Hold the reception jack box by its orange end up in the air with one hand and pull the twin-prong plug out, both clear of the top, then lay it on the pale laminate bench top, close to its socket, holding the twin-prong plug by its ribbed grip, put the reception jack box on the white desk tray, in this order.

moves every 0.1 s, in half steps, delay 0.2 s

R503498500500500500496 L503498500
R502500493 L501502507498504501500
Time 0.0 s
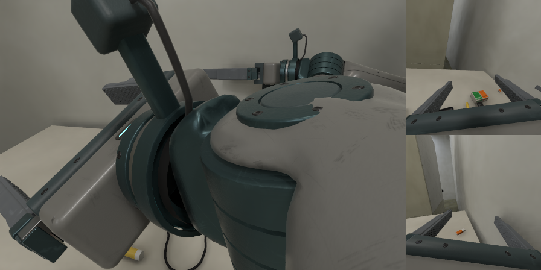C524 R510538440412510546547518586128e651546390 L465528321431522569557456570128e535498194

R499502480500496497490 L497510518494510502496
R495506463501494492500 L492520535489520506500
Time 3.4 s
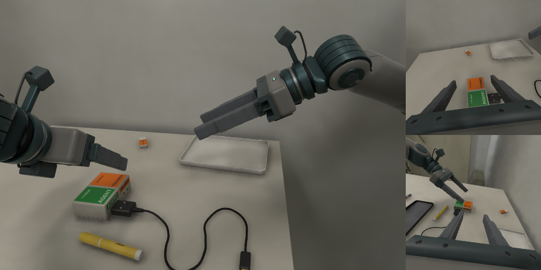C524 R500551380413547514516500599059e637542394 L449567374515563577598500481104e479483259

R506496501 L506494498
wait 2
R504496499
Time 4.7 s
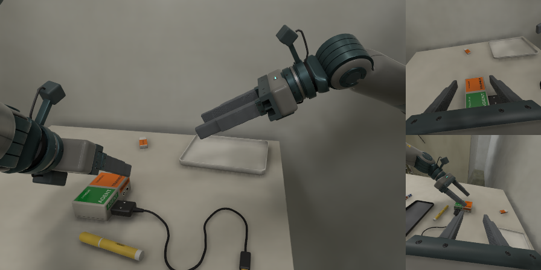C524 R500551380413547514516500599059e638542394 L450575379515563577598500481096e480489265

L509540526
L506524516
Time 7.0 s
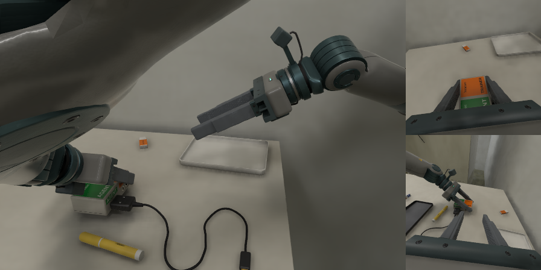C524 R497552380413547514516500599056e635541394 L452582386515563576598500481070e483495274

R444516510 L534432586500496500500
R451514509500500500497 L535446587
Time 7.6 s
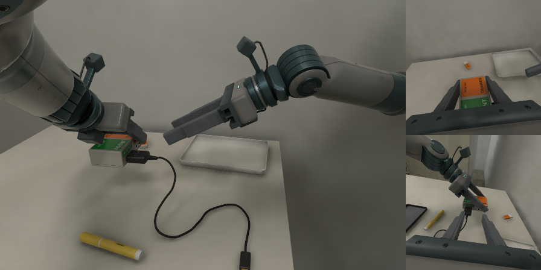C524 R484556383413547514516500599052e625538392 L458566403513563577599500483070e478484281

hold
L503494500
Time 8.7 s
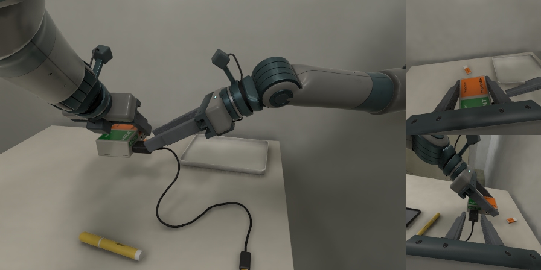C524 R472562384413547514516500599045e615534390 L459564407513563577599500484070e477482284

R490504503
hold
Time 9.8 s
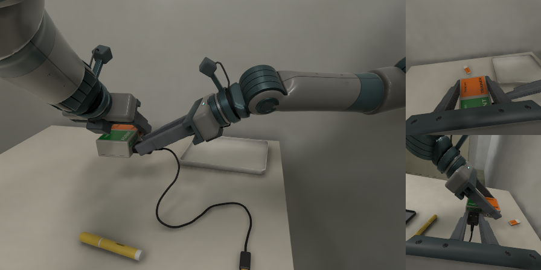C524 R469564385413547514516500599031e612532389 L459564407513563577599500484070e477482284

R513496497 L497496497500504503500
R517496496 L495496497500506503500
R525494495500500497500 L492494496
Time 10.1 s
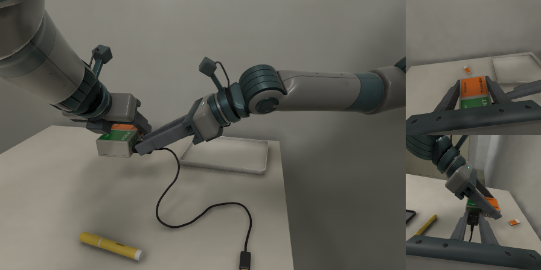C524 R469564385413547515516500599031e612533389 L460564407513563577599499483070e477482284

R532494495e520512502 L490494498501506504500
R541494493 L487494497
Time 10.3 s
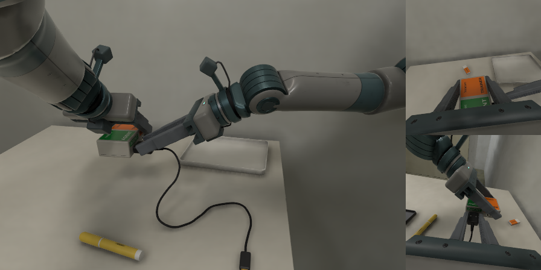C524 R469564385413547514516500599031e612533389 L460564407514563577599499483070e477482284

R548496492500500500500
R555496491 L492496499501504504500
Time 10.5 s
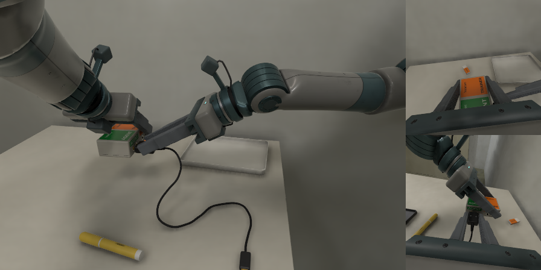C524 R471564385414548514516500599031e613533390 L460564407514563576598498483070e477482284

R556498493500500500500 L502498499500500503500
R546498493 L508496501500496500500
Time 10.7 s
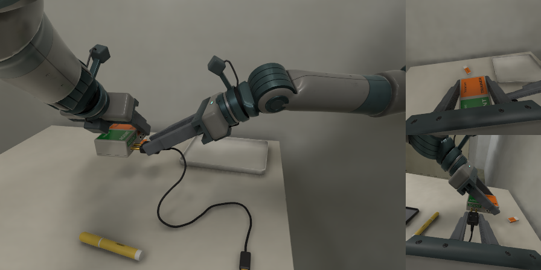C524 R474564384413548514516500599031e616535389 L458564407514563577598500482070e477483284

R535500495 L508496501
R523498497500500503500 L507494499499496498500
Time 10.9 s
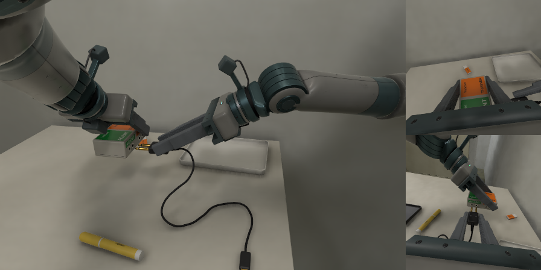C524 R479564383414548514516500599031e620537390 L459564407514563577598500481070e478483284

hold
hold
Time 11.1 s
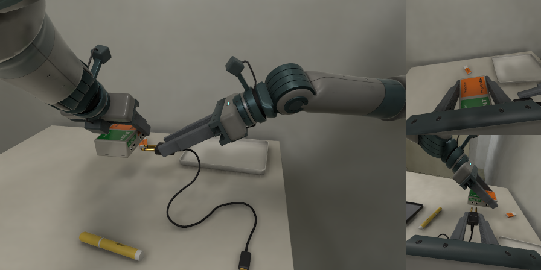C524 R482564383413548514516500599031e623538390 L459564407513563577599500483070e477483284

L504496499500500500500
hold
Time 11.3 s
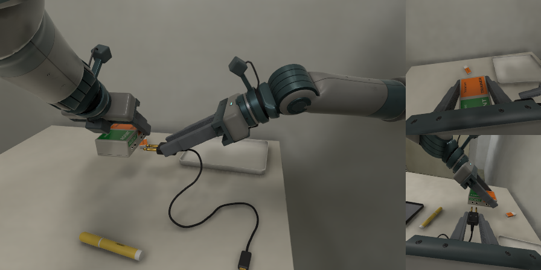C524 R482564383413547514516500599031e624539390 L459564407513563577599500484070e477482284

hold
hold
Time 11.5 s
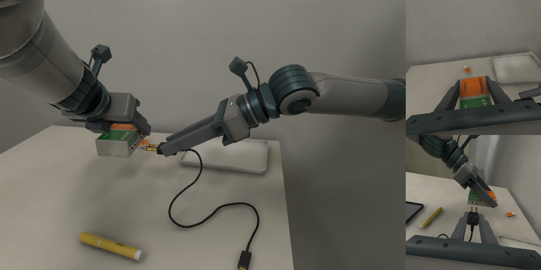C524 R482564383413547514516500599031e624539390 L459564407513563577599500484070e477482284

R506520508
R510544515
R513576525e515508493
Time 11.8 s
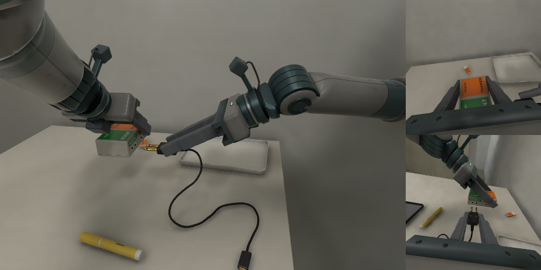C524 R482564383413547514516500599031e624539390 L459564407513562577599500483070e477483284

R515596531e515510487
R513598528
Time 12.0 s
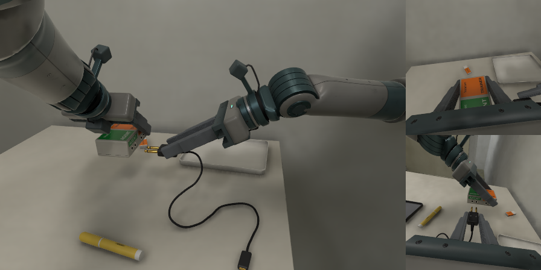C524 R482566384413547514516500599031e625539390 L459564407513562577599500483070e477483284

R511590520
R508568509
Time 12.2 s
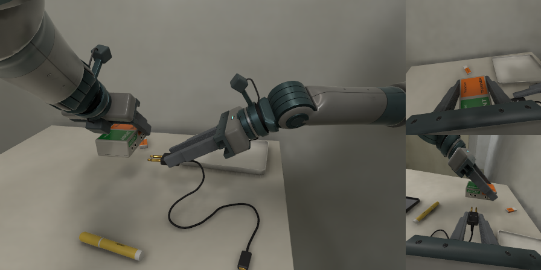C524 R483574386413547514516500599031e626540390 L459564407513562577599500483070e477483284

R505548503
R506526501
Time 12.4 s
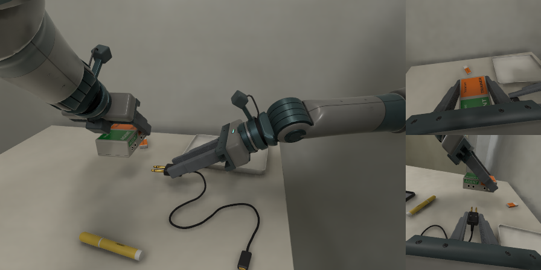C524 R484583389413547514516500599031e627541387 L459564407513562577599500483070e477483284

R504510499500500500523
hold
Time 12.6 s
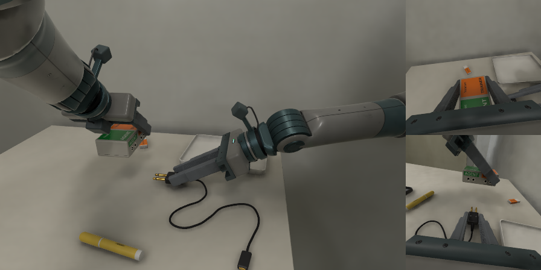C524 R484587389413547514516500599031e627541387 L459564407513562577599500483070e477483284

R503498500
hold
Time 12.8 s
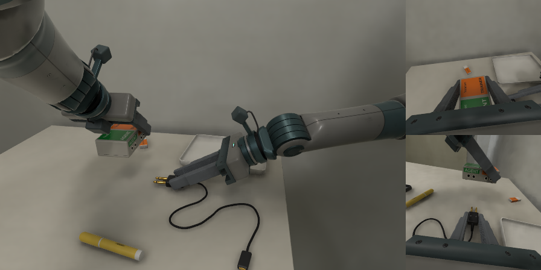C524 R484588389413547514516500599039e627541386 L459564407513562577599500483070e477483284

hold
hold
R514478499 L524498507498508501500
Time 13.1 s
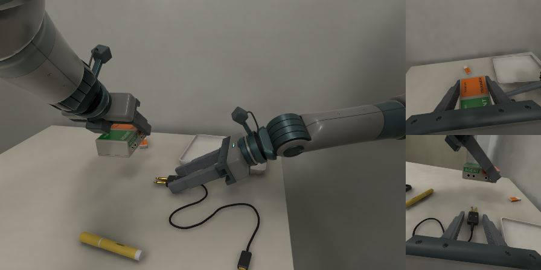C524 R484588389413547514516500599054e627541386 L459564407513562577599500483070e477483284

R527458496 L547502516498516501500
R553436492 L578506529500526500500
R578426491e572514529 L601508538500534500500
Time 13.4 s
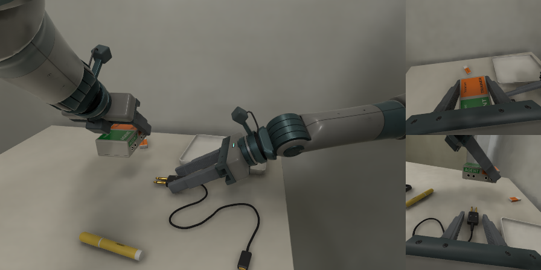C524 R485588389413547514516500599054e627541387 L460564407514563577598500483070e477483284

R602432489 L619510545500542500500
R621444486 L626508547500546500500
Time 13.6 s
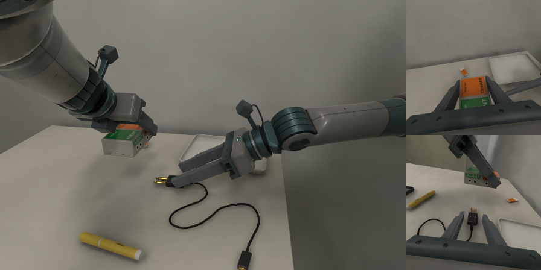C524 R487583388413547514516500599054e631542389 L464565409518563576597500477070e478484286

R632456488 L630510546498548501500
R638464485 L630512546500546500500e528522585
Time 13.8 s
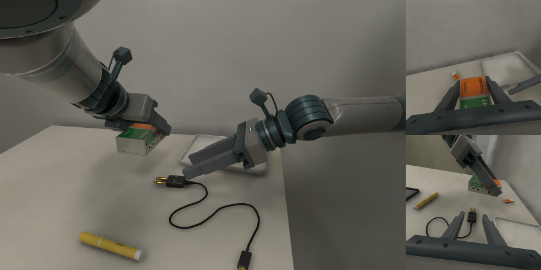C524 R495578388413547514516500599054e638543391 L473566413526563573594500466070e479486290

R639466487 L633512546500548500500
R639468487e627506504 L630514546500546500500
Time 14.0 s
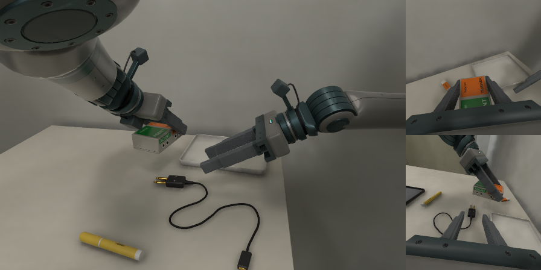C524 R505574387413548514516500599054e647545393 L483567416536563569589500454070e481488295

R636468487501500502500e626500503 L630518546500546503500
R629472487e619496500 L629526544500546503500
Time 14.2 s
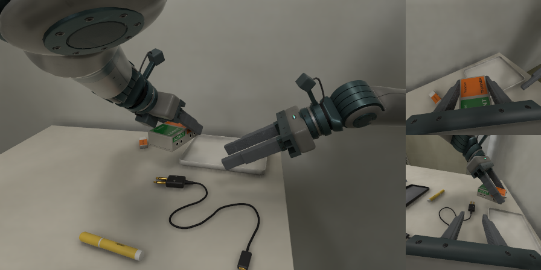C524 R518571385413548514516500599054e663546395 L496569421547562563580499440070e485491306

R610476490 L621538540500542503500
R586480491 L606550535498536501500
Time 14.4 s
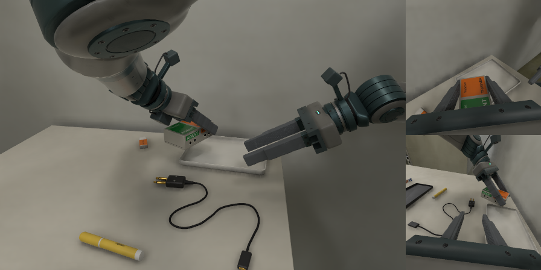C524 R526569385413547514516500599054e668546394 L504570424553562558574500433070e487492309

R553486495 L573560523498524501500
L540562511
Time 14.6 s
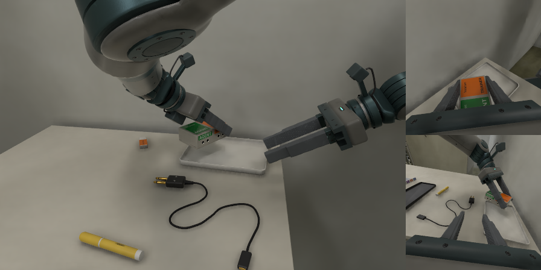C524 R536567384413547514516500599054e677545395 L514573427559563551565500424070e491494318

L517554502500506500500
R503498497 L506540498
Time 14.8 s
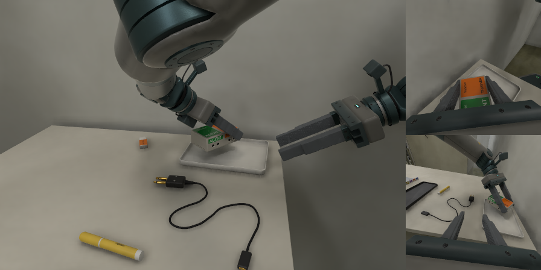C524 R542566383413547514516500599054e682545395 L521577430563563545558500419070e497497325

L502522499
hold
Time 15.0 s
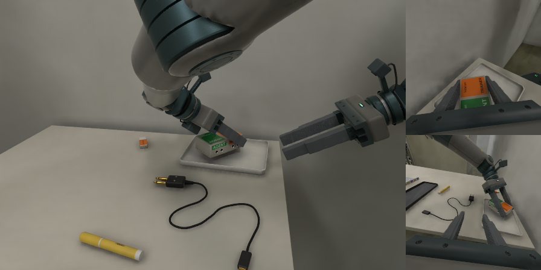C524 R543565383413547514516500599054e683544395 L523583431564563544557500418070e501500328

hold
hold
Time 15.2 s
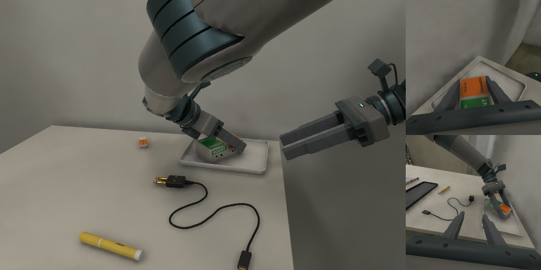C524 R543565383413547514516500599054e683544395 L523585431565563544556500417070e504502330

hold
hold
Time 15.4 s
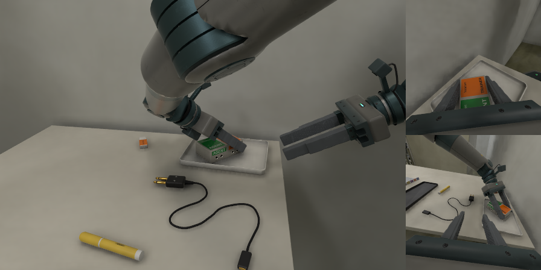C524 R543565383413547514516500599054e683544395 L523586431564563544556500417070e504502331

hold
hold
R499500498
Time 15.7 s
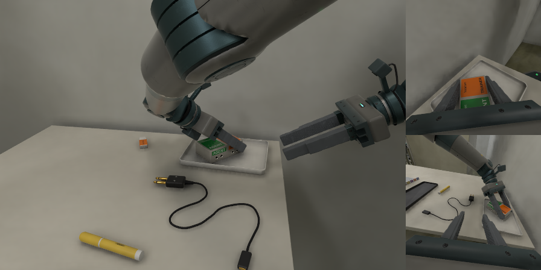C524 R543565383413547514516500599054e683544395 L523586431564563544556500417070e504502331

hold
hold
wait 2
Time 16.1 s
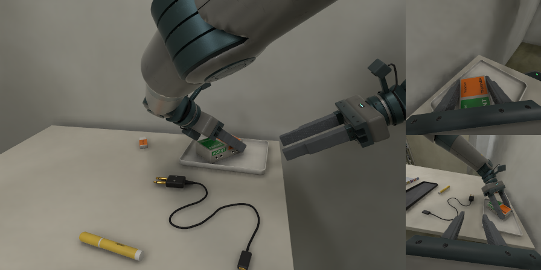C524 R543566383413547514516500599054e683545395 L523586431564563544556500417070e504502330

L503500497500500500526
hold
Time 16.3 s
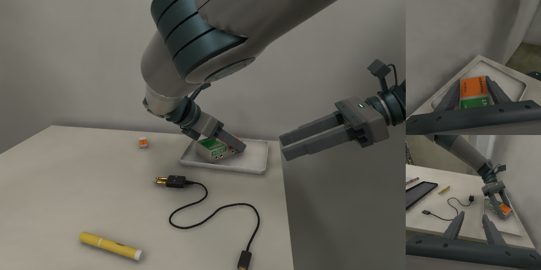C524 R543566383413547514516500599054e683545395 L523586431564563544556500417070e504502331

L503498497
hold
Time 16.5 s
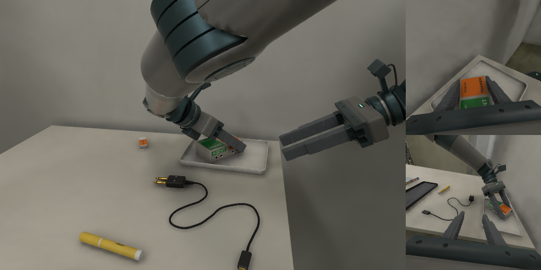C524 R543566383413547514516500599054e683545395 L523586431564563544556500417095e504502331

L498486494
L490468490
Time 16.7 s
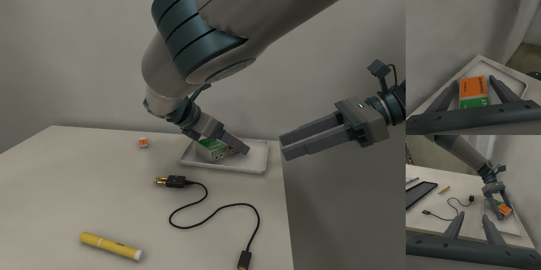C524 R542566383413547514516500599054e683545395 L523586431564563544556500417096e504502331

L480442485
L472414479
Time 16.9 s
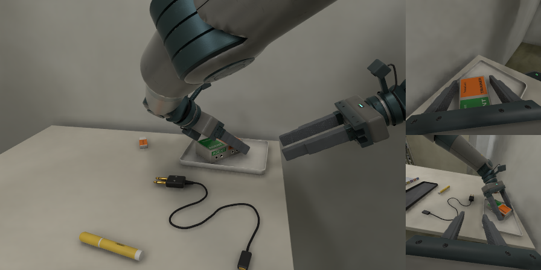C524 R543566383413547514516500599054e683545395 L523585430564563544556500417096e504502330

L466396474
L464384472
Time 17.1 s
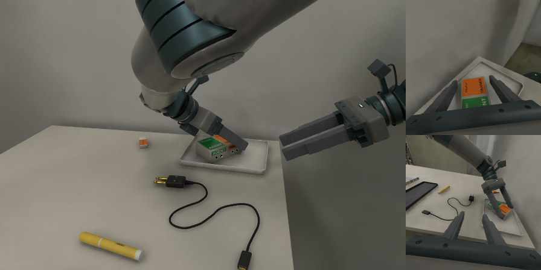C524 R543566383413547514516500599054e683545395 L521579429564563544556500417096e498498326

L470392473
L477408478
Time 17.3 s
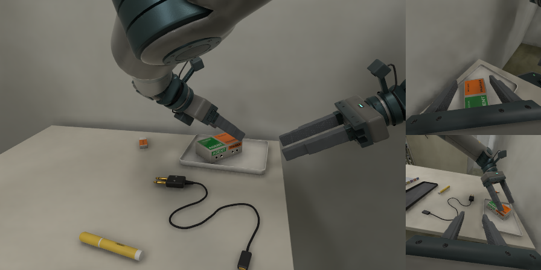C524 R542566383413547514516500599054e683545395 L518572428564563544557500418096e495496324

L485434484
hold
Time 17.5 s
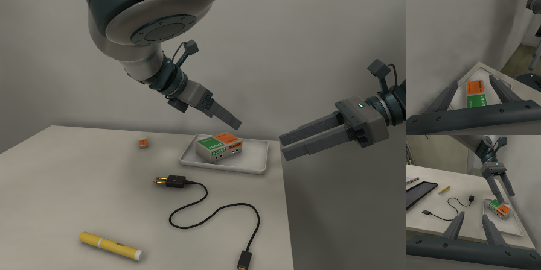C524 R542566383413547514516500599054e683545395 L515564426564563544557500418096e490490319

hold
hold
